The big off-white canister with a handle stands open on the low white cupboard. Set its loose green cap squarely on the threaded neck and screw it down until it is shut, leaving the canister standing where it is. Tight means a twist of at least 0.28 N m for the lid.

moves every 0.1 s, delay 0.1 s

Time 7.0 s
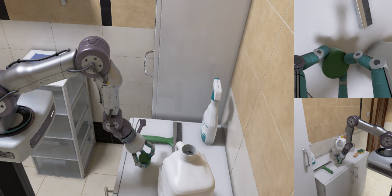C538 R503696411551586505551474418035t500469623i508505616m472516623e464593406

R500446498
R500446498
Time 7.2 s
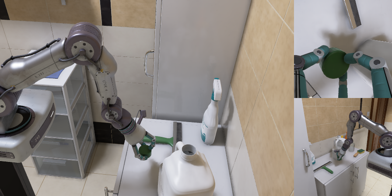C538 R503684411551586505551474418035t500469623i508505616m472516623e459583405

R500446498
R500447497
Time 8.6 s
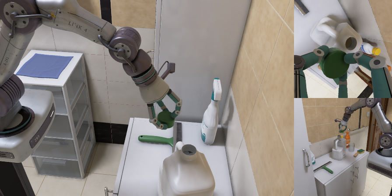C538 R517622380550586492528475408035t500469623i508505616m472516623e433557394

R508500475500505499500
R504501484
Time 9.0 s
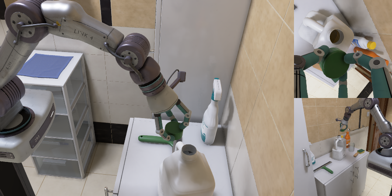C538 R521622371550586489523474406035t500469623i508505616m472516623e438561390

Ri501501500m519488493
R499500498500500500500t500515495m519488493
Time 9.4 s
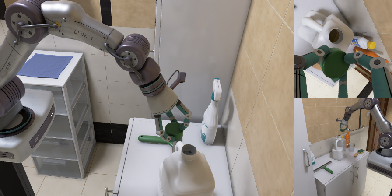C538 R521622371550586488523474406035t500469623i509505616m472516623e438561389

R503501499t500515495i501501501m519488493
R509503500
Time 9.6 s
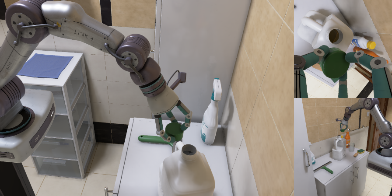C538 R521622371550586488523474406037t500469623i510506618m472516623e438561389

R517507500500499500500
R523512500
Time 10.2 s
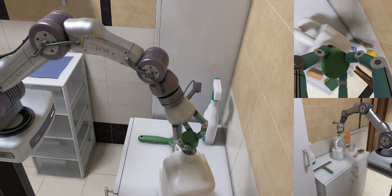C538 R533631371550586490525474407036t500469623i510506618m472516623e448570388

R499515499
R499511500
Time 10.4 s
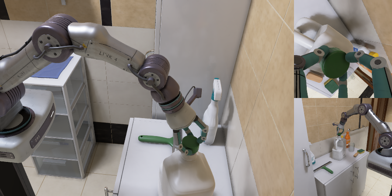C538 R533635371550586489525474407036t500469623i510506618m472516623e450571388

R499508499
R499505499
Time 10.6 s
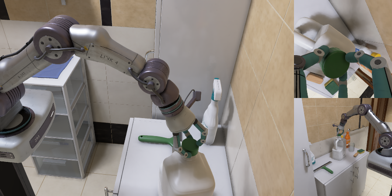C538 R533637372550586490525474407036t500469623i510506618m472516623e450572388

hold
hold
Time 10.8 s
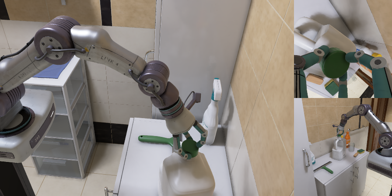C538 R533638371550586490525474407036t500469623i510506618m472516623e451572388

R498499499
hold
Rt500514496i501501500m519489493
R499502499t500513497i502501501m517490494
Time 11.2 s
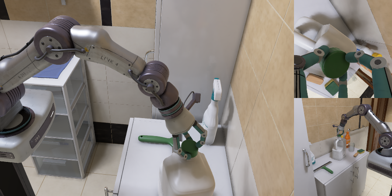C538 R533638371550586489525474407036t500469623i510506618m472516623e450572388

R499504499t500512497i503502501
R499506499m516491495
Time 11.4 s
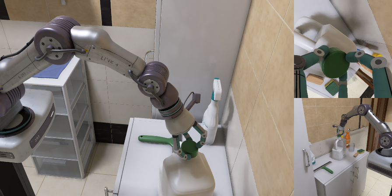C538 R533639371550586489525474407037t500469623i511506618m472516623e451572388

R499506499t500512497i503502501m515491495
R498505499
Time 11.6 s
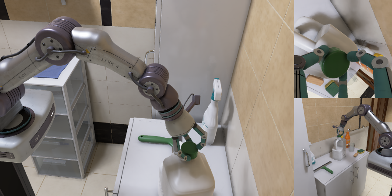C538 R533640371550586489525474407039t500469623i513507619m472516623e451573388

R499504499501501500500t500511497
R499503497505509499500m514492496
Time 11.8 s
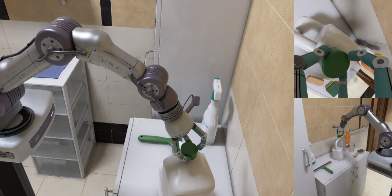C538 R533641372550586489524474407039t500469623i514508619m472516623e451573388

R498502496510518498500
R498502495514525497500
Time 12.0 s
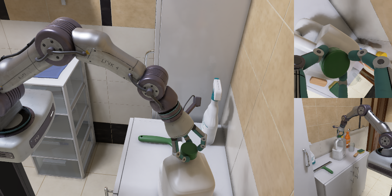C538 R533641371550586489516479404040t500468623i514508619m473516623e451573387

R498501495516529496500t500509498m509495498
R498501497516528496500t500505499m502499500
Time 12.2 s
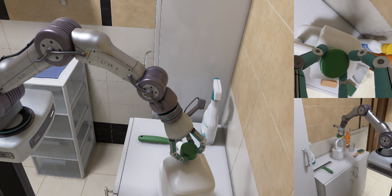C538 R532641370550586489497489401040t500466624i514508619m475514622e451573387

R499501499513523497500t500503499m498501501
R500500500508514498500i506503504m499501502
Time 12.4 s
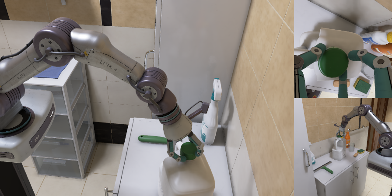C538 R532641369550586489477500403041t500463624i514508619m476514621e451573386

Rt500508498i501501502m504498500
Rt500512497i496498500m510494498
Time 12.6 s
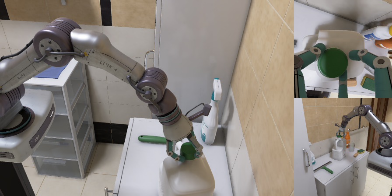C538 R531641369550586488470505405044t500463624i517510621m474515622e451573386

Rt500513497i492495497m512493497
Rt500510498i495497498m509495498
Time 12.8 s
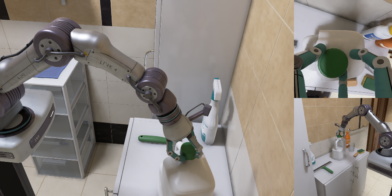C538 R531642369550586489470505405041t500464624i515509621m475515622e451573386

R500500502500499499500t500503500i502501501m503498500
Rt500498500i506503501m499501500
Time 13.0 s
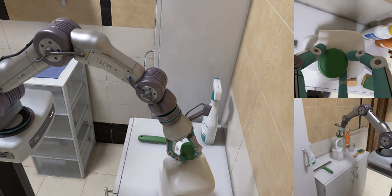C538 R531642369550586489470505405040t500464624i512507620m475515622e451573386

R501500502499498500500t500496500i507504501m497502500
R501500503497494501500t500495500i508505501m495503500
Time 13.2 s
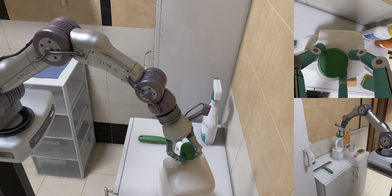C538 R531641369550586488471504404044t500462624i515509621m474515622e451573386

R501499504491483503500t500491500i518510502m490506501
R501499505485472505500t500496500i517510502m489506501
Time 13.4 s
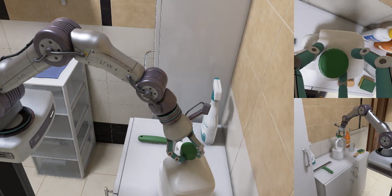C538 R532641369550586489478500403051t500459624i520511621m471517622e451573387

R498500506481462509500t500500499m492505501
R496501506479455512500m497502500
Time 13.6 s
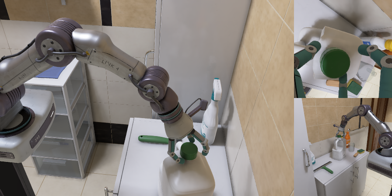C538 R532641371548587490502487401068t500455624i531518623m464520623e451573387

R494501503479452514500m501500500
R494501500481451516500t500501500
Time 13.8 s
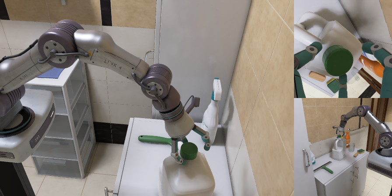C538 R531642372543590491537473411070t500458623i535520623m463522623e452575387

R496500499483450516500
R498499499485449515500
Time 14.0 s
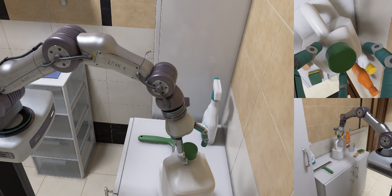C538 R530642372535593493569469435070t500458623i535520623m464521623e454577387

R499499499487449513500
R499499498488448511500
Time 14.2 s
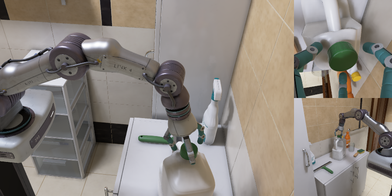C538 R530642372527596494591472469069t500458623i535520623m464521623e457582386

R499500498489448508500
R499500499489448505500
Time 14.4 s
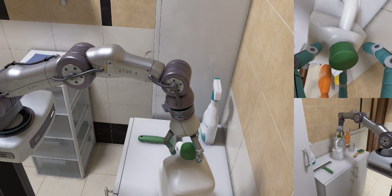C538 R530642372522597495597479509069t500458623i535520623m464521623e460588385

R499500499489448504500
R498501499489447503500i499500500
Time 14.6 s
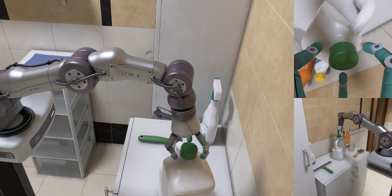C538 R530642372521598496587484546069t500458623i535520623m464521623e462591385

R498502499489447502500t500504500i495497500m506497500
R499501499490449502500i498499500m503498500
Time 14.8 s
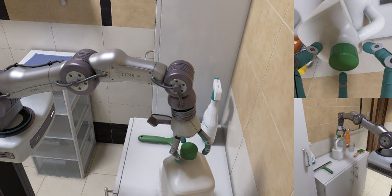C538 R530643372520598496562491577069t500458623i535520623m464521623e462592385

R499501499491454502500t500504500i495497500m505497500
R499501499492462502500t500501500i501500500m501500500
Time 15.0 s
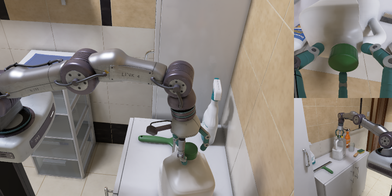C538 R530643372520598496530498595063t500461623i533519623m467519623e462591385

R499500499496478501500
Rm499501500
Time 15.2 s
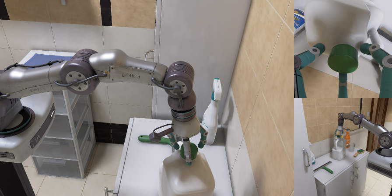C538 R530643372520598496506503600061t500462623i532518623m468518623e462592385

R498499499500499500500
hold
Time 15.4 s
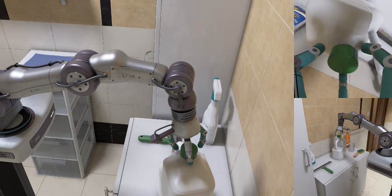C538 R530643372520598496503504600062t500462623i533519623m468519623e462592385

hold
hold
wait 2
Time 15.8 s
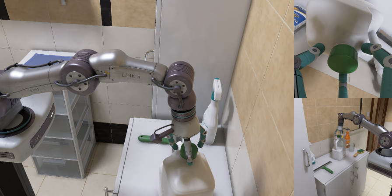C538 R530643372520598496503504600063t500462623i533519623m467519623e462592385

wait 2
R499499500t500512500i490494500m510494500
hold
R499499500t500508500i492496500m507496500
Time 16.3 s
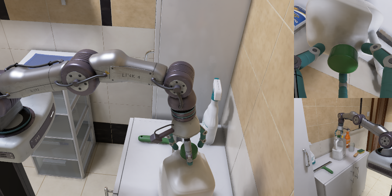C538 R530643372520598496503504600060t500464623i532519623m468518623e462592385

Rt500504499i494496499m506496499
Rt500508498i491495497m510494497
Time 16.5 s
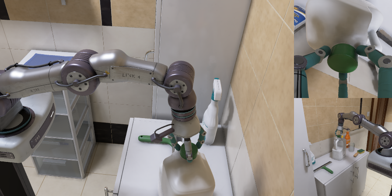C538 R530643372520598496503504600045t500471624i526515623m474515623e462592385

R499499499500502499500t500511496i487492495m514492495
R499499499503514499500
